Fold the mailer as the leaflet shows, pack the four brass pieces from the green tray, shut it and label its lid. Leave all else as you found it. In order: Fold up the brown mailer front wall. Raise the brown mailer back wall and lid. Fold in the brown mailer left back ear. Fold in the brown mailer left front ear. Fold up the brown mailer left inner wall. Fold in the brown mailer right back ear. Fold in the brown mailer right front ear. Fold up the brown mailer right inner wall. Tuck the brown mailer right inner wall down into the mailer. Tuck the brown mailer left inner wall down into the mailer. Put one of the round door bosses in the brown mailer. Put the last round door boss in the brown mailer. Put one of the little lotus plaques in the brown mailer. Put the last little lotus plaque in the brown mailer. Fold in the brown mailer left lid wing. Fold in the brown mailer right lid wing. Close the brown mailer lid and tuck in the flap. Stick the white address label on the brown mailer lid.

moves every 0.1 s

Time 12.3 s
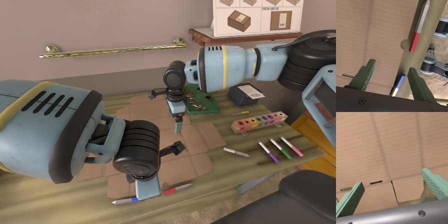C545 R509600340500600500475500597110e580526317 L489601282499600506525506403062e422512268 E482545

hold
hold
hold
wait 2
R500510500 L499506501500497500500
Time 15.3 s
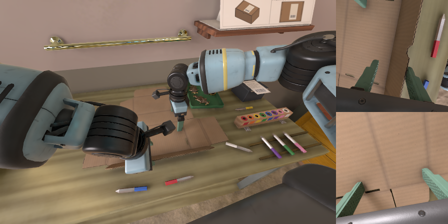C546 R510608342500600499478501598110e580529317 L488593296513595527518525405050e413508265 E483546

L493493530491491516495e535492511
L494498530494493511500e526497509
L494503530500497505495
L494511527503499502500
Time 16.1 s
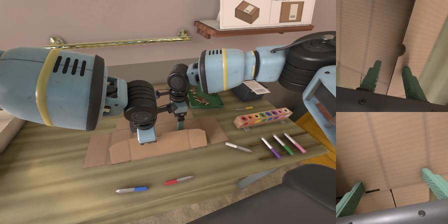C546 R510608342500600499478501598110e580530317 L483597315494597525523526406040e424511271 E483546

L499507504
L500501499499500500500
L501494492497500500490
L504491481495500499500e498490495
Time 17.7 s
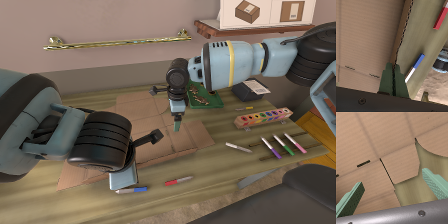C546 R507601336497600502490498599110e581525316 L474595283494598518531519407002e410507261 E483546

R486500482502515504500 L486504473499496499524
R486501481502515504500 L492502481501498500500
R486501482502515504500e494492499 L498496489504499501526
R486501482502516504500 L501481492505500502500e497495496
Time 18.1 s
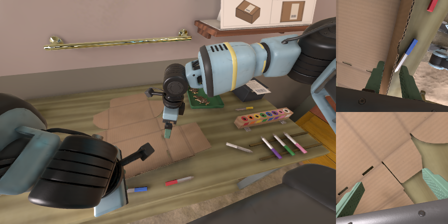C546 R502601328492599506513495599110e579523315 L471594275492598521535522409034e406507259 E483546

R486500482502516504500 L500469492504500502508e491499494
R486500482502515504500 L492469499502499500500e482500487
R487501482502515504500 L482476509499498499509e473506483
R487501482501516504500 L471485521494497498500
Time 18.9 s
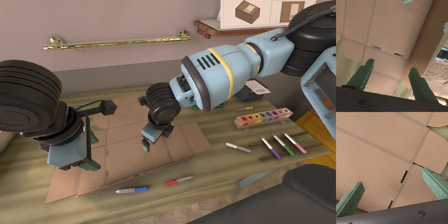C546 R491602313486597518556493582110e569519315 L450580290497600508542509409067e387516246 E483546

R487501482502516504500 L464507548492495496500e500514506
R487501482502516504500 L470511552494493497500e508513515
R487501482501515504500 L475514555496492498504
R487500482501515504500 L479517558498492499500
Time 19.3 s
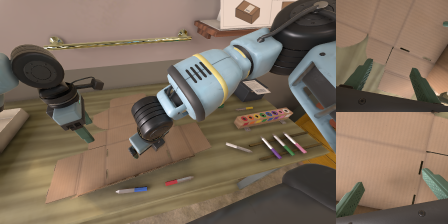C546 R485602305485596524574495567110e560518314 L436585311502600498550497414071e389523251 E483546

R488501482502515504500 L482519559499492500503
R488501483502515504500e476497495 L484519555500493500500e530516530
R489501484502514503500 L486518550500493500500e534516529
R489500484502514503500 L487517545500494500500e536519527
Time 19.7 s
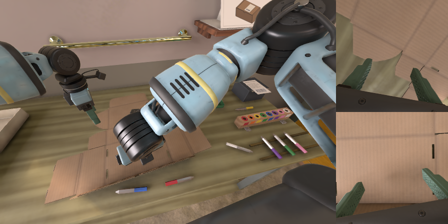C546 R480602297486594530587497549110e550516312 L427592334504600495560494420074e401530264 E483546

R488500483502515504500 L490519539500495500500e538519524
R491500488501511503500 L493521527500496500500
R496500494 L497523516
L499515509
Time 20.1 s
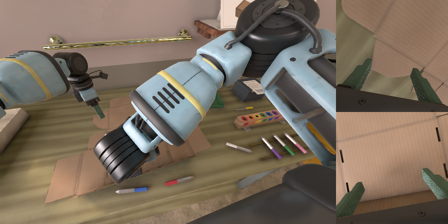C546 R477602292488593534594500535110e543517310 L423601345505600494564493424074e414538272 E483546

hold
L501501501
hold
hold
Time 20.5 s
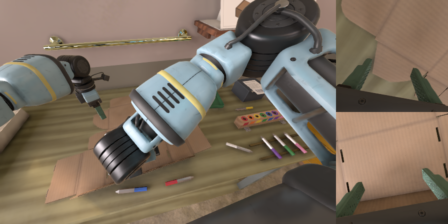C546 R477602292488593534593500536110e543517310 L423603346504600495564494423074e415540273 E483546

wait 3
L501500500
hold
hold
R500506503 L500505504500503500500
R501512505500501500500 L501510507500507500500
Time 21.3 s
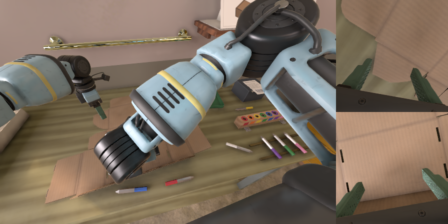C546 R477603293488593534593500536110e543517311 L423603347504600495563494422074e416540273 E483546

R501515506 L501513507500508500500
R500514506500501500500 L501511506501508500500
R500514506 L501509503
R500514506500501500500 L502508499
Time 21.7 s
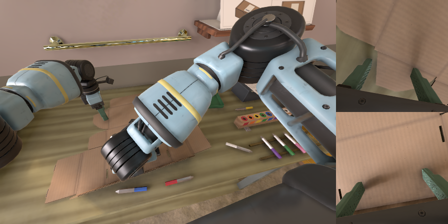C546 R477607295488593534594500534110e542521312 L424608349504600496554494416074e421544276 E483546

R500516507 L503507497
L503505496
L505504493
L506504492498500499500
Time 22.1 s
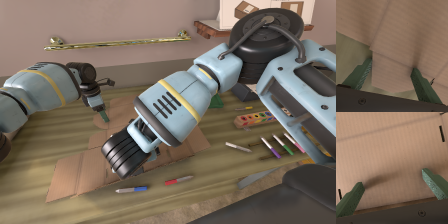C546 R477608295488594533594500535110e542521312 L425608348503600497555496416075e416543274 E483546

L505503493
L505501494498501497500
L505499494503500488500
L506497495507498480500
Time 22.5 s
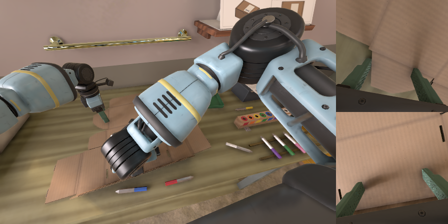C546 R477607295488594533594500535110e543521312 L425608348508600502555497417075e411543271 E483546

L508496496502490481500e476504487
R499500501500500500500 L498502502496501508500
hold
hold
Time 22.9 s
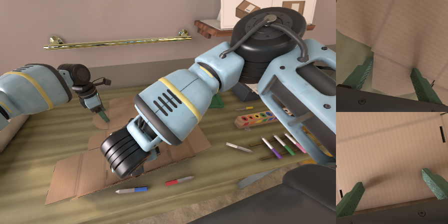C546 R477607294489594532594500535110e543521311 L425608348509600503555498417074e410542270 E483546

hold
hold
R501506502 L498499502496501503500
R501511504 L495499504492501505500
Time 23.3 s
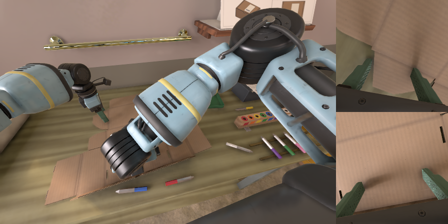C546 R477607295488594533594500535110e543521312 L424608348508600500555496417074e413543272 E483546

R501512504 L497502502494501504500
L500506500
L499506499
hold
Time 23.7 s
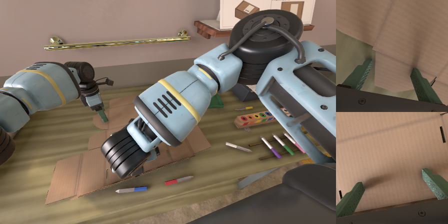C546 R477608295488594533594500535110e543522312 L424608348504600496554494416074e418544275 E483546

hold
L502504498
L504504495
L506504492
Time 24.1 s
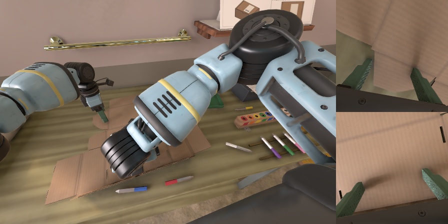C546 R477608295488594533594500535110e543522312 L424608347503600496555495416074e416544274 E483546

L507504492
L506503493
L505501494498501497500
L505499494503500488500
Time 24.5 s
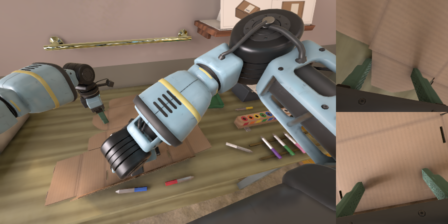C546 R477607294489594532594499535110e543522312 L425608346503600498555496417075e413543272 E483546

R500500501500500500500 L499501501500500501500
hold
hold
hold
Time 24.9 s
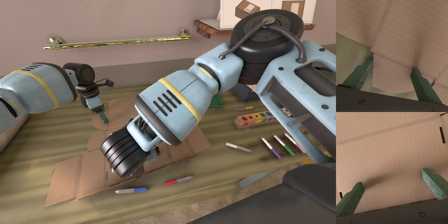C546 R477607294489594532594500535110e543522312 L424608346502600498555497417074e412543272 E483546

hold
R499506500 L497498503498500499500
R500510500 L495497505497499498500
R500511500 L498501503
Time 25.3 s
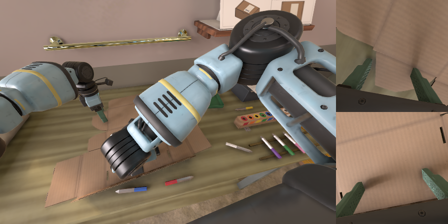C546 R477608295488594533594500535110e543522312 L423607347504600496556494417074e416544274 E483546

L500506499
R500511500 L503506496
L504505494
L504504493
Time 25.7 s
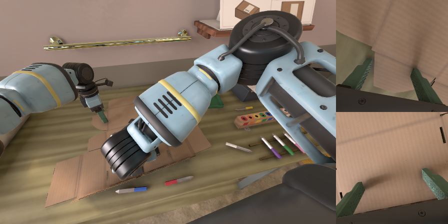C546 R477608295488594533594499535110e543522312 L424608346504600497556495417074e414544273 E483546

L504504494
L503503496
L503501496
hold
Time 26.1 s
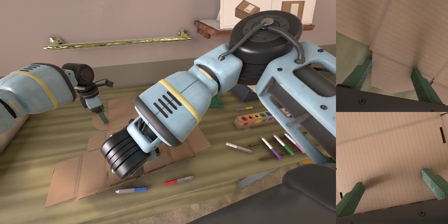C546 R477607294488594533594499535110e543522312 L425608345503600497556496417075e412543272 E483546

hold
hold
L503500498504500489500
L503497498509497480500e463503480
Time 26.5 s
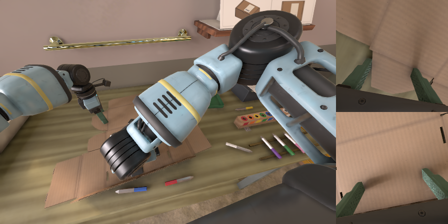C546 R477607294488594533594499535110e543522312 L425608345513599502557495418074e409544270 E483546

L505495499505489481500
L507493501496483487500
L507490501493487491500
L505486499494495492500
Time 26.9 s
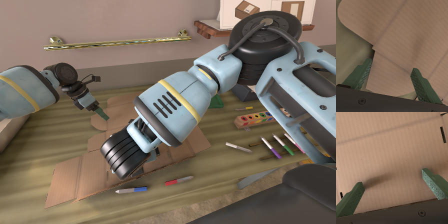C546 R477608294488594532594499535110e543522312 L426604346529596505569483429075e404545267 E483546

L504480496495501494500
L505475493496502495500
L507471489498501493500
L509468485499500491500e480488486
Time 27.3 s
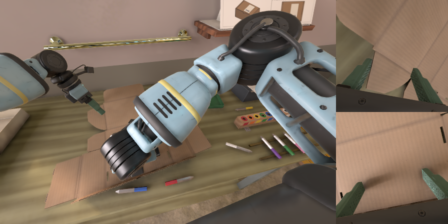C546 R477608294488594532594499535110e543522312 L427593344536593503566476429075e402541266 E483546

L511464480498500492500e479484484
L513462475497500495500e480482484
L514462469e478480480
L515463465499501499491
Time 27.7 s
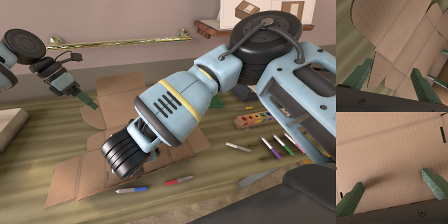C546 R477608294488594533594499535110e543522312 L431577333541591502566472430074e393534259 E483546

L514469463501501501500
L510480466503504502474
L498502480505520502500e490513491
L486522496506536502473e502533508
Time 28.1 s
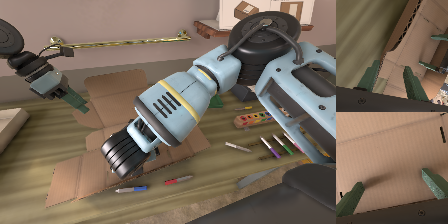C546 R476608295488594533594500535110e543522313 L433572322538593501552480417038e385531250 E483546

L483533505503530503500e507531512
L488532506500513503483e506518509
L493521506499503503500
L496512506499501502486
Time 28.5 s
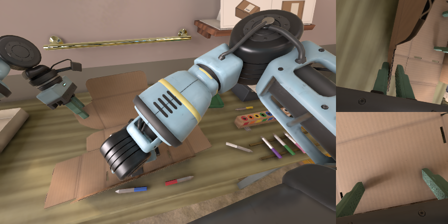C546 R477607294488594533594499535110e543522312 L428581324534594495535483408007e387540254 E483546

L498506506
L498505504
L499504502
hold
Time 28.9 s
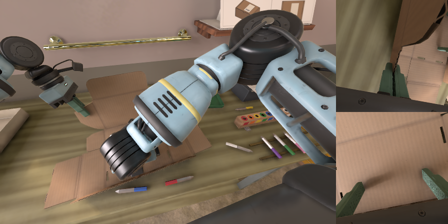C546 R477607294488594533594499535110e543522312 L428582326533594496535483408002e388540255 E483546

hold
L500495498499500500500
L501487495
L502481490
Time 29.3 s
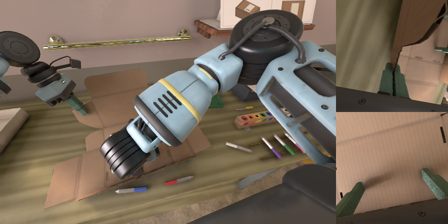C546 R477607294488594533594499535110e543522312 L428578324533594496535484408002e388539254 E483546

L504478485499500500500
L506477478500500500500
L508480472502500501500e484489480
L510485468505500502500
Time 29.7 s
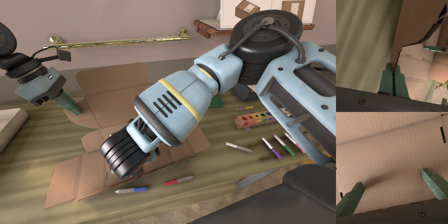C546 R477607294488594533594500535110e543522312 L432569315531595502537490408002e383535248 E483546

L511490465506501502500
L511496464506501502500
L511501463505501502500
L511508463504501502500
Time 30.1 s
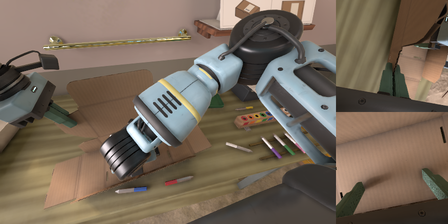C546 R477607294488594533594500535110e543522312 L437567301526595515536504407002e376534237 E483546

L510514465503501501500e489501479
L508518470501500501500
L506520476501500501500
L504519482500500500500
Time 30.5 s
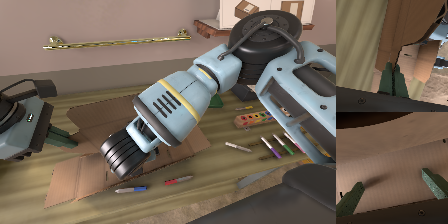C546 R476607294488594533594500535110e543522312 L442573290524595521536511407002e372535230 E483546

L502516488499500500500
hold
R500511502 L498509498
R499508505 L494503508494501498500
